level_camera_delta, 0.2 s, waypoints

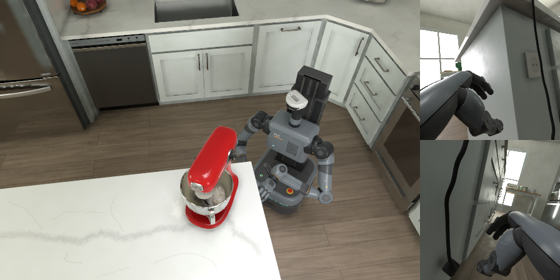R 48 1917 1057, -36 78 -51, -89 -45 -6, 56, tips 16 10 124, 27 83 125, 6 83 124, -16 83 121. L 228 1638 966, -70 61 -37, 10 60 79, 55, tips 17 -11 124, 27 -83 124, 6 -83 124, -16 -83 121. Base. Camera 2255, -2 76 65, 100 2 0

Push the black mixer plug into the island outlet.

R512541462494507503501t500500500i500501500m500501501r500500500 L500501500500500500501t500500500i500500500m500500500r500500500 B500500500
